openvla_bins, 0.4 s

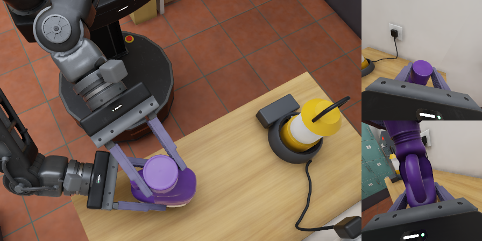R -41 140 608, 96 15 24, -6 93 -35, 73. L -30 89 464, 54 82 17, -78 57 -25, 57. Camera 687, 3 -37 -93

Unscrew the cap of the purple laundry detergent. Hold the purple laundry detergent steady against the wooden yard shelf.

128 128 128 128 128 128 147 128 127 125 128 128 128 109
